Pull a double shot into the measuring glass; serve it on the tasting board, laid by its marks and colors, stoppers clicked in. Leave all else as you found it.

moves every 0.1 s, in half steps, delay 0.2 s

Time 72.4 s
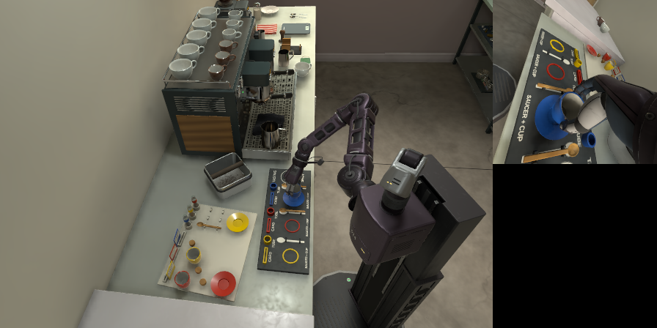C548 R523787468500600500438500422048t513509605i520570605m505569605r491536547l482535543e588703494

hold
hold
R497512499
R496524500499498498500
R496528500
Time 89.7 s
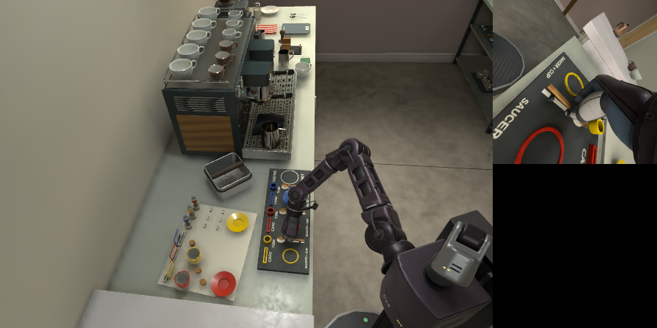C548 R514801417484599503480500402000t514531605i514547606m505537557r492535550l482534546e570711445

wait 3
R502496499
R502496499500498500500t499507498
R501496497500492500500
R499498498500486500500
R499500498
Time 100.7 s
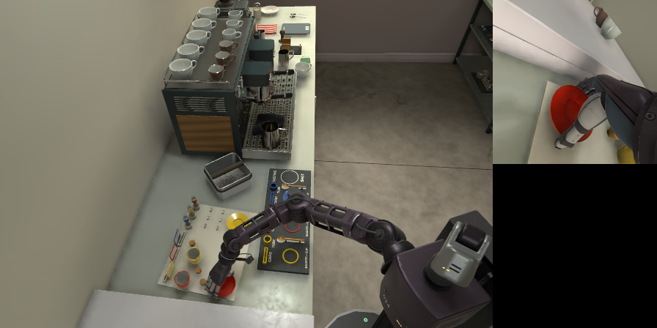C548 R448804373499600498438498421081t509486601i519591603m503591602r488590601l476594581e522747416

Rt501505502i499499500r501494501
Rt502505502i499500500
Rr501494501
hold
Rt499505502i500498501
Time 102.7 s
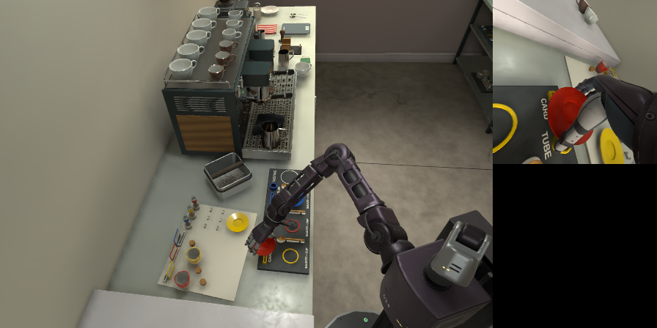C548 R491793409498600499417497444081t509483600i518588604m503587603r488584602l476594581e561711443

R582496565502516499500
R580502566499516498500
R578510565499516498500
R567522553499514498500
R542534532502510499500
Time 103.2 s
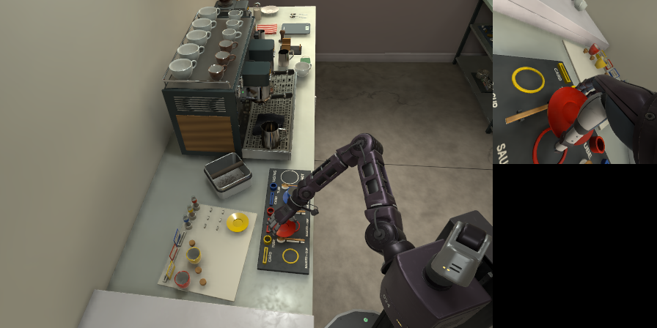C548 R513794428497600499409497458081t509483600i518588604m503587603r488584602l476594581e584707444

R518532513
R505518504
hold
hold
hold
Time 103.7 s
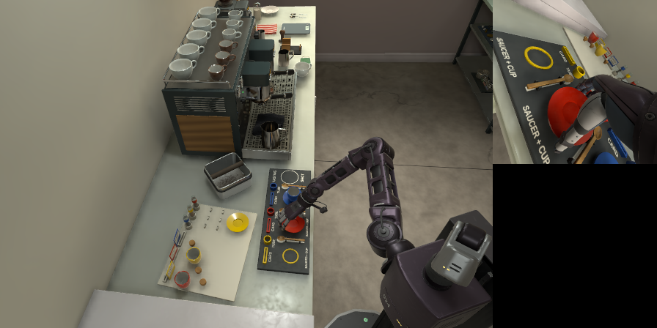C548 R519800433498600499407498462081t509483600i518588604m503587603r488584602l476594581e589712444

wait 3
R498498496
hold
hold
R496502497495500498500
R494508497491500496500
R494514497494500497500
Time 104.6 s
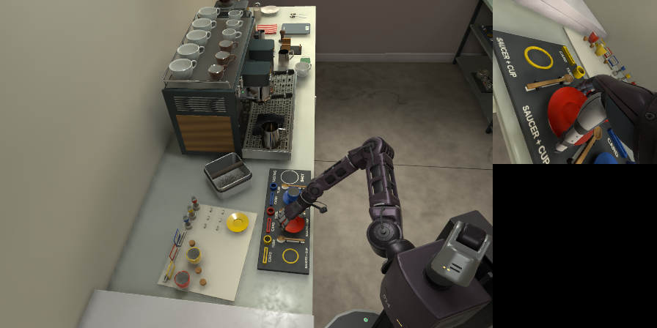C548 R518800433498600499407498462081t509483600i518588604m503587603r488584602l476594581e589712444

R496516497
R498510496
hold
hold
Rt499505502m500498500r500497500
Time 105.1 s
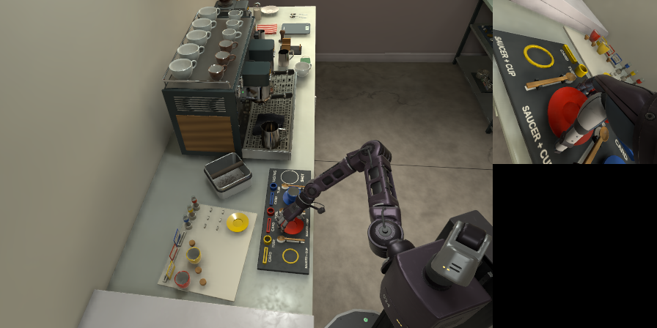C548 R517803432500600495407498463081t509483600i518588604m503587603r488584602l476594581e588716445

Rt500502501i500499500m500499500r500499500l500501500
Rt500499499i500501500m500501500r500501500l500501499
Rt500497498i500504500m500504500r500503500l500503497
Rt500495497i500504499m500506500l500505496
Rt501491494i500512493m500514494r501516493l499509491
Rt504490493i500515490m500516491r501519490
Rt503495496i500515490l499503497
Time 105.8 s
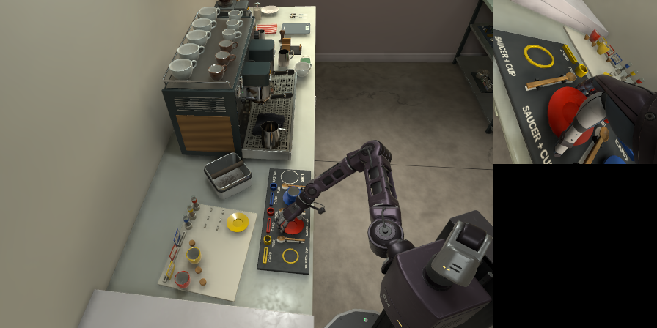C548 R518803432500600495407498463081t509478598i518591604m503592603r488587602l476598578e588716445

Rt502499499i500509493r500509494
Rt500502500i500503496
Rt498501500i500503496r500502499
Rt500501500
Rm500499501
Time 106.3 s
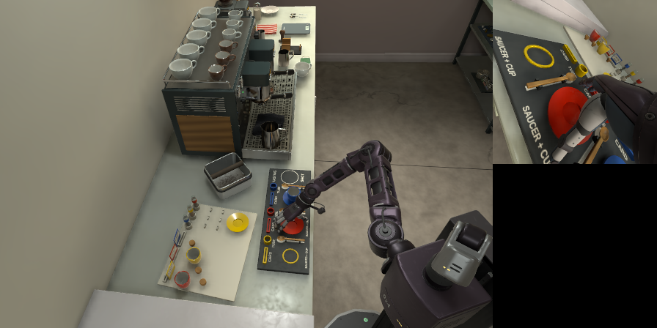C548 R518803432500600495407498463081t512472593i518604596m503607594r489606591l475603573e588716445

hold
R499496498
R498476496
R492458498
R460458501500494500500
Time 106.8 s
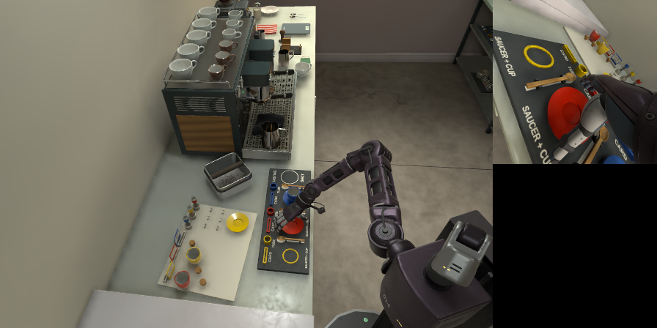C548 R517801432500600495407498463081t513473593i518606593m503606595r489607591l475603573e589715445

R425470504500490500500
R402482507501488502500
R397492507503488501500
R399494506503486501500
R401494505504486503500
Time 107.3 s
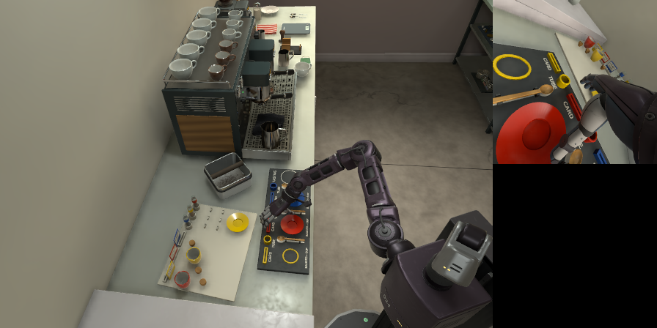C548 R499794434500600496411498455081t513473593i518606593m503606595r489607591l475603573e576717446

R400496508504488503500
R400498508504488503500
R402500507501488502500
R406504507501488502500
R428514504504490503500
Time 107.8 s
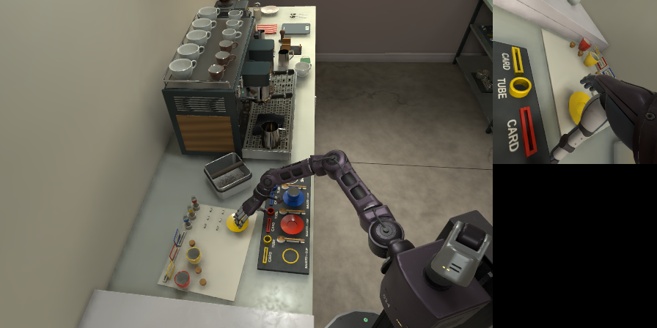C548 R472793436499600497417497444081t513473593i518606593m503606595r489607591l475603573e551725441

R454520502504494503500
R479512502
hold
hold
hold
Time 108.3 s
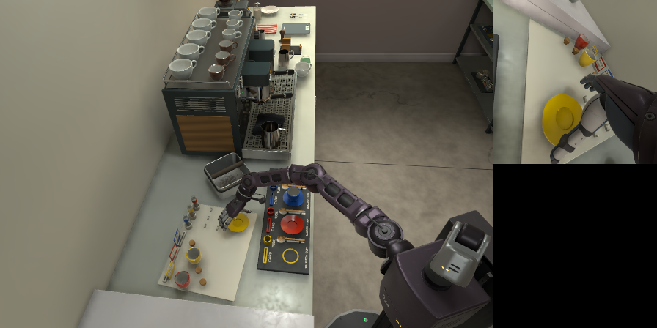C548 R461797437498600498420497440081t513473593i518606593m503606595r489607591l475603573e537729434

hold
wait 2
R504498498
hold
hold
R503498496
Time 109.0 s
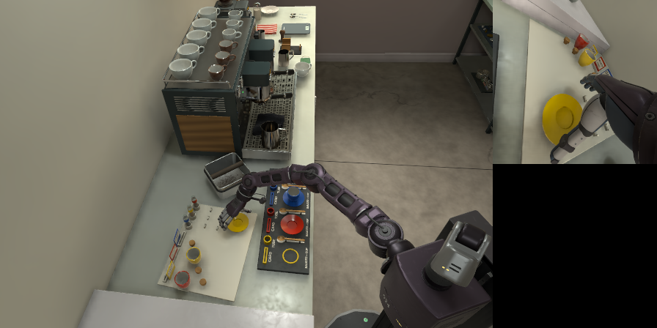C548 R461797437498600498420497440081t513473593i518606593m503606595r489607591l475603573e537729434

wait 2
R502512504t500505504i500494504m501495504r500495504l501495505
R502526508500498500500
R502530504i500495504m500495504r500494504l501496504
R502526499i500496503m500495503r500495503l501496503
R502518499i500496502
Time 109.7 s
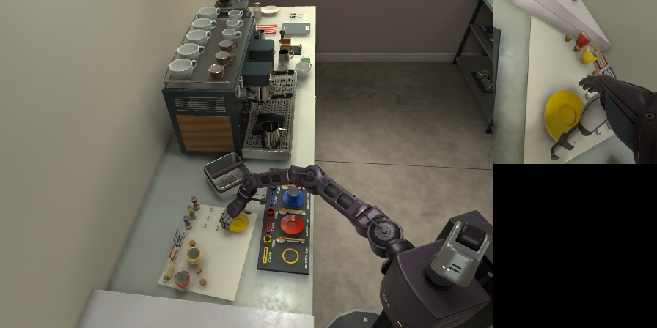C548 R461801439498600498420497439081t513477597i518601597m504601599r489602595l476598578e535731432

R502510499i500499501m500499501l500498502
R501504497t500501500i500497502m500498501
Rt500501500i500499501m500499500
Rt500503501
Rt500505502i500497501m500499500
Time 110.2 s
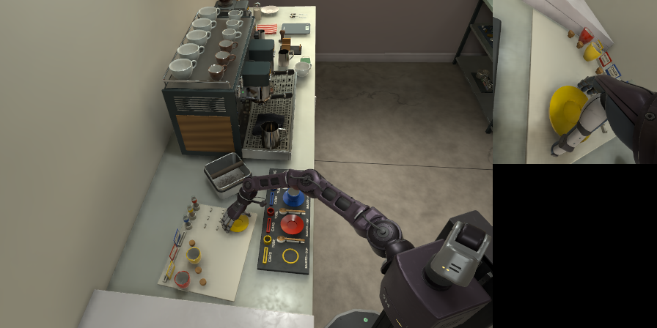C548 R461804439498600498420497439081t513480598i518597600m503597601r489598597l476595580e534733431

Rt502500501i500498501m500498502r500498502
Rt501504503i501495502m500494501r499495502
Rt499509504i501495502m500494501r499495502
Rt494505502i500495502m500494501r499495502
Rt495505502i500495502m500494501r500495502
Rt494502500i499495502m499494501r500495502
Rt496504500r500494501
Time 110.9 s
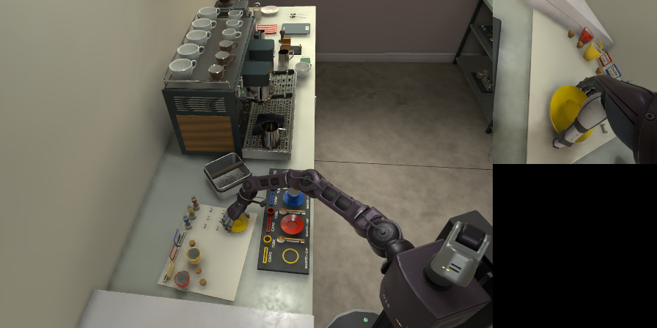C548 R461804439498600498420497439081t511486601i519591602m503591602r488593600l476595580e534733431

Rt498505501m500497501r500494501
Rt500505502i500498500m500498500r501494501
Rt501504501m500497500
Rt501505502i500499500r501495501
hold
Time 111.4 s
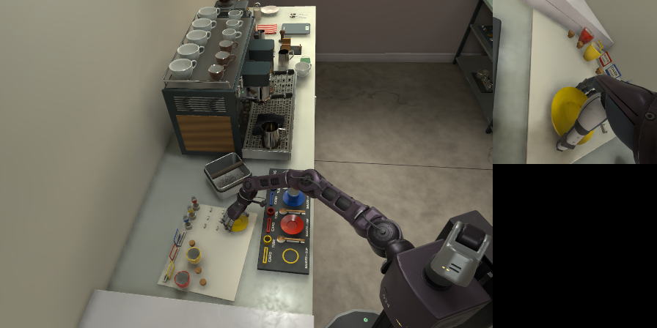C548 R461804439498600498420497439081t507484600i518588603m503589603r489587601l476595580e534733431

hold
R508478494
R516458487
R533452473
R554458458
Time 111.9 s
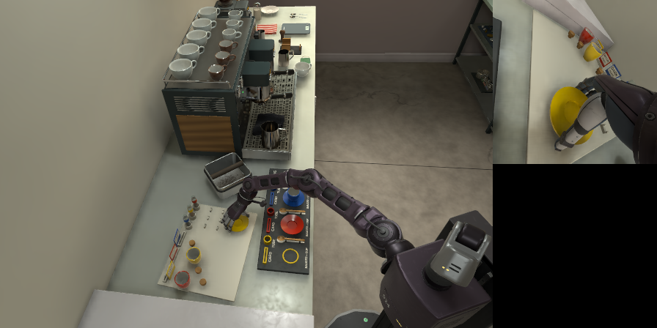C548 R462802438498600498421497439081t509485601i518589603m503589602r489586602l476595580e537730434

R571470446
R578480438
R581488434
R582492434
R584492433
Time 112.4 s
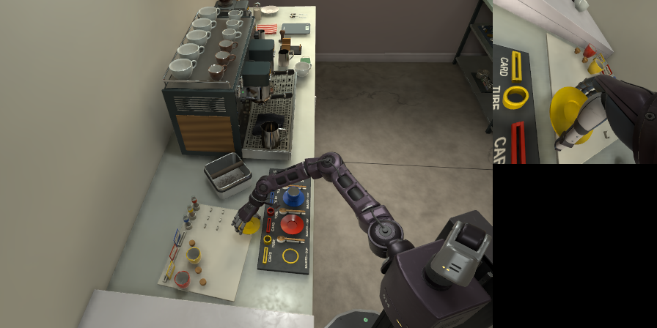C548 R478794426498600499420497440081t509485601i518589603m503589602r489586602l476595580e558722443

R583492431499500498500
R582494432
R582498434
R581506434
R574514438
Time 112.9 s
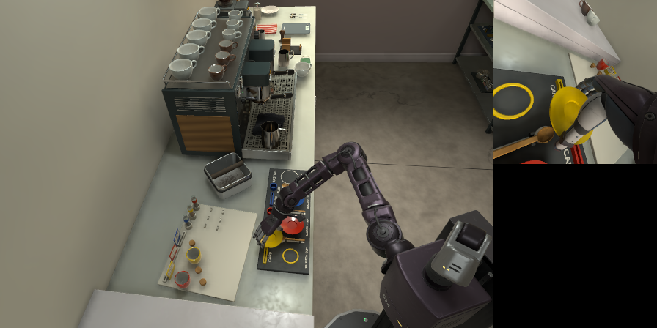C548 R500793410498600499420497440081t509485601i518589603m503589602r489586602l476595580e572714445

R554528453
R530534471
R510524485
hold
R501502497
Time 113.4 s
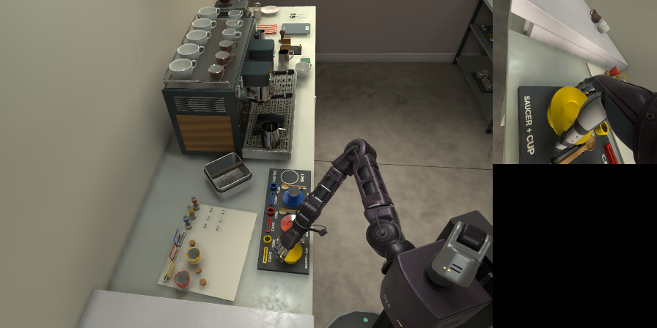C548 R514799399498600498420497440081t509485601i518589603m503589602r489586602l476595580e575715445

hold
hold
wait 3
R498500496
hold
hold
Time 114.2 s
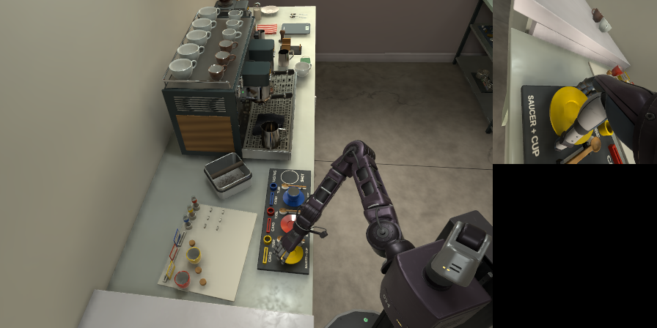C548 R514799399498600498420497440081t509485601i518589603m503589602r489586602l476595580e574715445

hold
R500506496
R501514493503500501500
R499518494
R500516496
hold
